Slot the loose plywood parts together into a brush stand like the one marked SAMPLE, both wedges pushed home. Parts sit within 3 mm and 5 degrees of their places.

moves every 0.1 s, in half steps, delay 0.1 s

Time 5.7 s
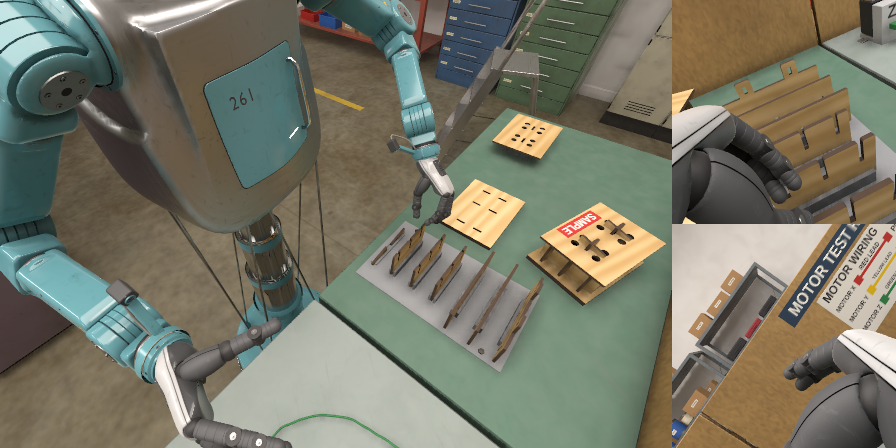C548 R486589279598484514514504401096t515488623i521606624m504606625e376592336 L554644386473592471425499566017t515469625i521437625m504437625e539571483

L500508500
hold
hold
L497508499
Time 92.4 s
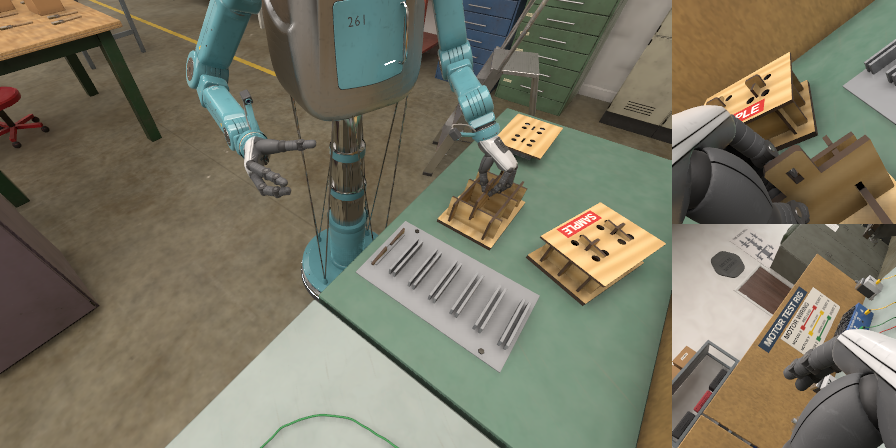C548 R485589370592484464464504407096t515488623i521606624m504606625e418592473 L602648413495599485424505565002t515463624i522446625m504445625e593603510

L500510500
L500512500
L500510500
L500510500e506498499
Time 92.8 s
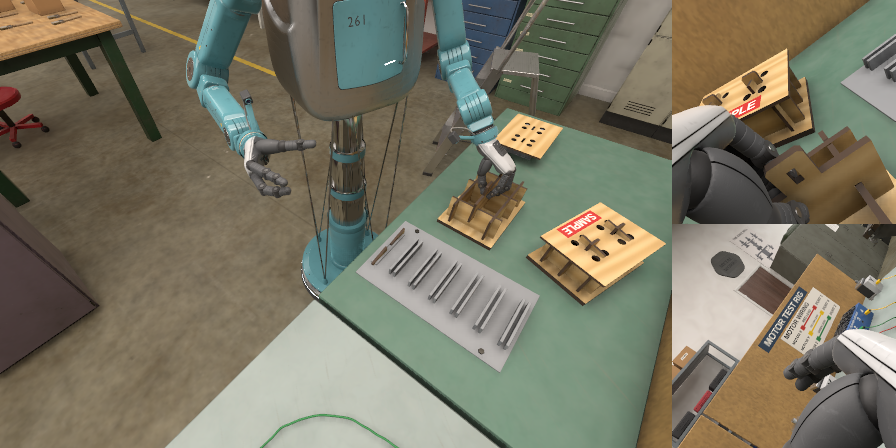C548 R485589370592484464464504407096t515488623i521606624m504606625e418592473 L602650413495599485424506565002t515463624i522446625m504445625e592604510

hold
hold
hold
L500504500
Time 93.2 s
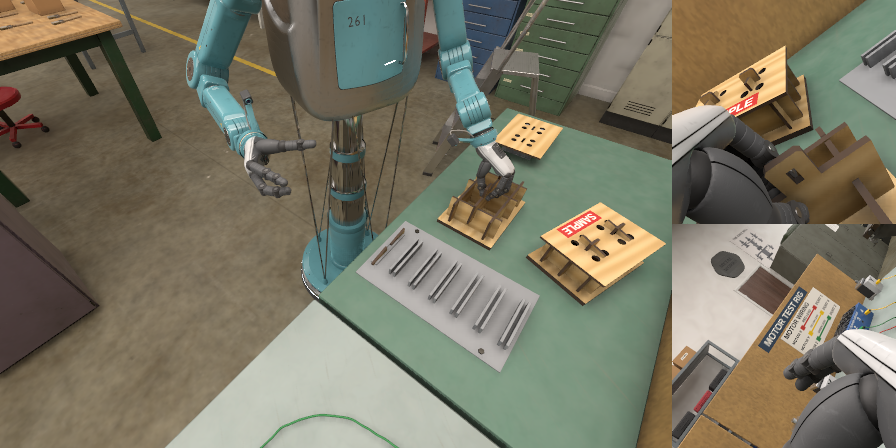C548 R485589370592484464464504407096t515488623i521606624m504606625e418592473 L602651413495599485425506565002t515463624i522446625m504445625e593603510

L500512500
L500518500
L500522500
L500522500
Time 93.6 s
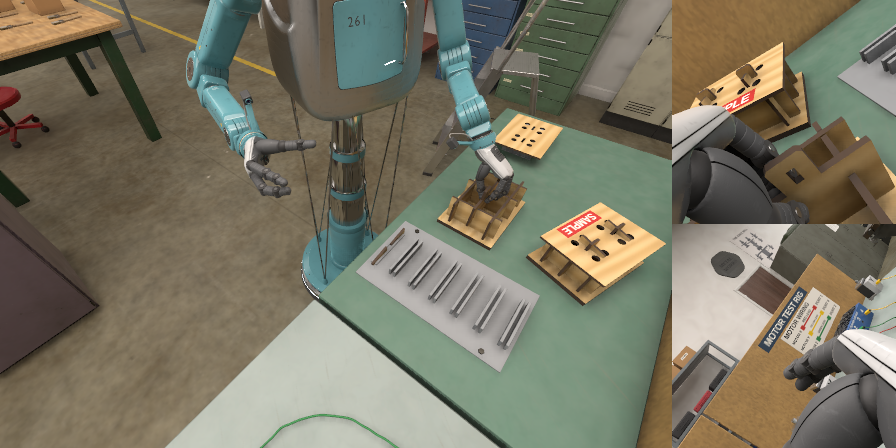C548 R485589370592484464464504407096t515488623i521606624m504606625e418592473 L602654413495599485425506565002t515463624i522446625m504445625e593603510

L500520500
L500514500
L500510500t501494499m501503499
Lt500498500i500501500m500501500
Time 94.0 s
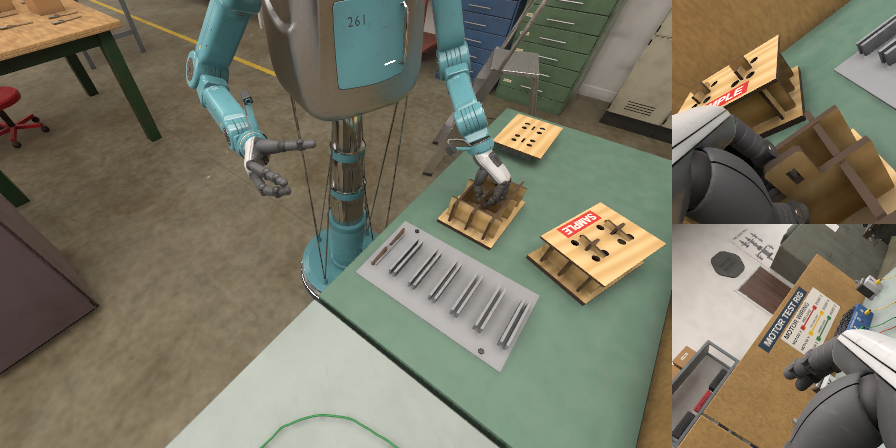C548 R485589370592484464464504407096t515488623i521606624m504606625e418592473 L602658413495599485424506565002t515463624i522446625m504445625e592604509

Lt500501500i500499500m500499500
Li500498500m500498500
Lt500502500i500498500m500498500
Lt500502500i500497500m500497500
Lt500505500i500494500m500494500
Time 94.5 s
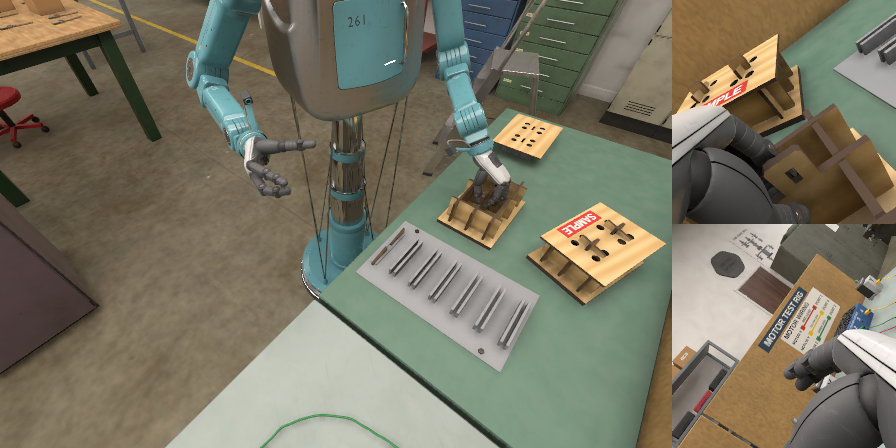C548 R485589370592484464464504407096t515488623i521606624m504606625e418592473 L602658413495599485424506565005t514464624i522445625m504444625e591604509

Li500494500
Lt501502500m500496500
hold
Lt501500500i499499500
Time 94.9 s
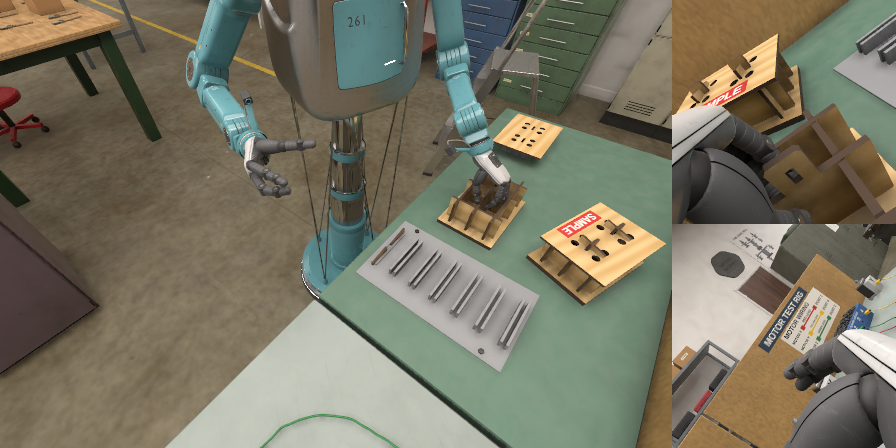C548 R485589370592484464464504407096t515488623i521606624m504606625e418592473 L602658413495599485424506565015t514469624i522439625m504438625e591604509

hold
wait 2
L500492503
L502478504
L502456504
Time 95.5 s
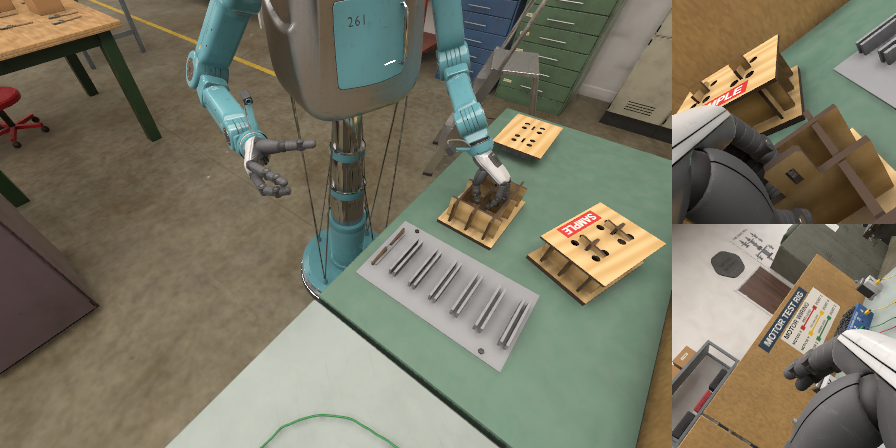C548 R485589370592484464464504407096t515488623i521606624m504606625e418592473 L602658413495599485424506565016t515469624i521437625m504437625e592604510

L502438504
L500420503
L500414500e522492492
L501430498
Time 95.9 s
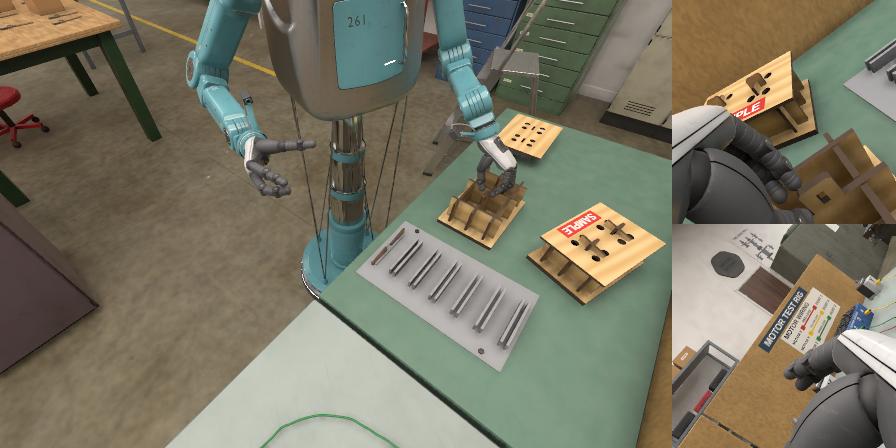C548 R485589370592484464464504407096t515488623i521606624m504606625e418592473 L603648414495599485424506565016t515469624i521437625m504437625e594603511

L500456500
L500478500
hold
hold
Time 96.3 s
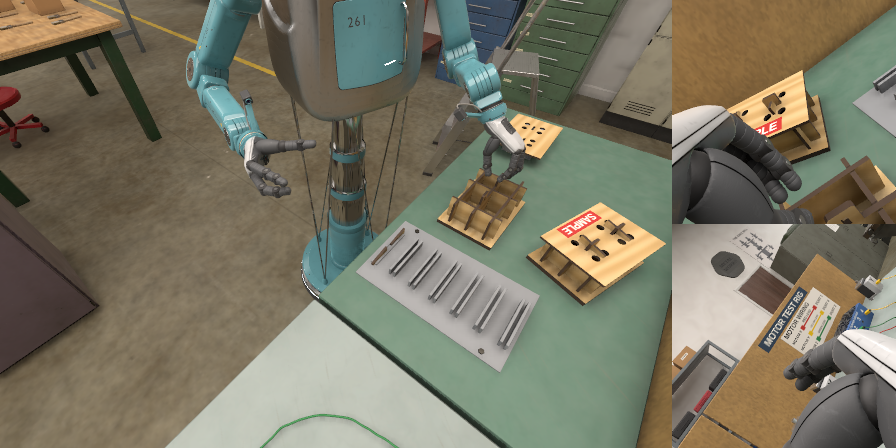C548 R485589370592484464464504407096t515488623i521606624m504606625e417592473 L603635414495599485424506565016t515469624i521437625m504437625e596602509

hold
Lt500502501i500498501
Lt500511502i500487502m500507494
Lt499525503i497472502m501518476
Lt500534500i495464498m502519460
Lt500532497i495471496m501509462
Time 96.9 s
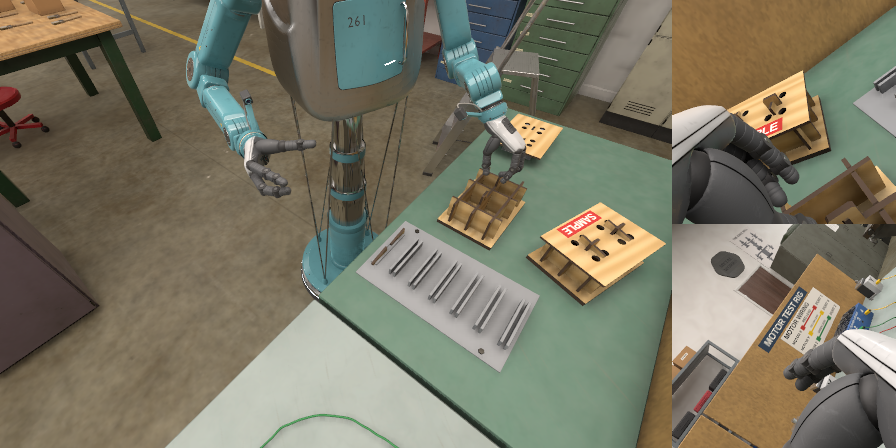C548 R485589370592484464464504407096t515488623i521606624m504606625e417592473 L603635414495599485424506565030t515480626i520424628m504447616e597602509

Lt501521496m501502478
Lm501501491
Lm500500494
hold
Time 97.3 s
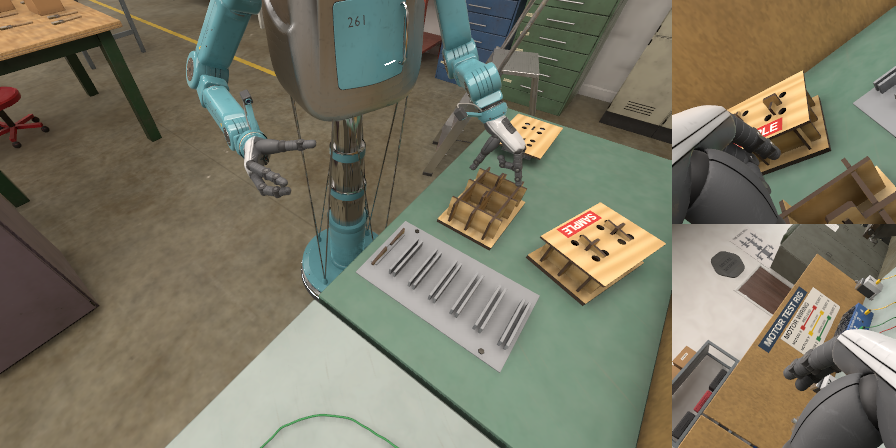C548 R485589370592484464464504407096t515488623i521606624m504606625e417593473 L603635414495599485424506565070t515511623i515395624m506457579e597602509

L513500503502504501500t500494501i500505501m500499497
L538500510503508505500t500488501i500511501
L572500522505514509500t500485501i500512501
L603500534506520512500i500509501
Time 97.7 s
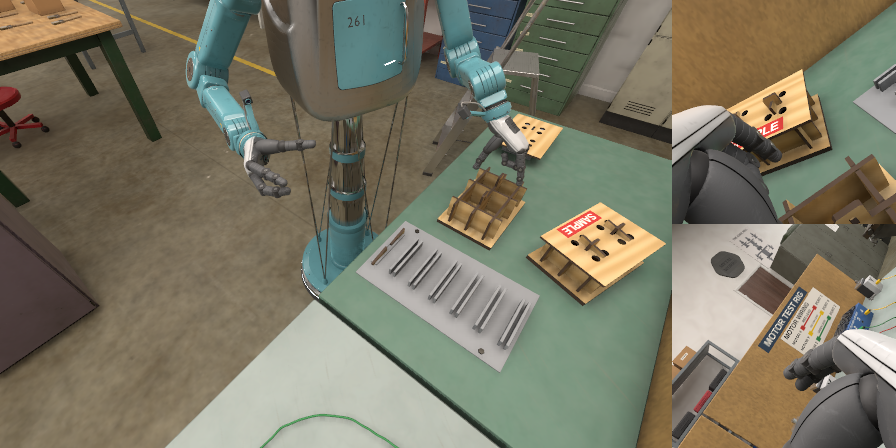C548 R485589370592484464464504407096t515488623i521606624m504606625e417593473 L606635415493599487426504567063t516506624i515401625m506456574e599601510

L622500547506524515500i500506501m500500499
L623500561504524514500t500498500i500502500m500500501
L616498573503524513500t500498500i500502499m500500501
L603498586502524510500i500498499
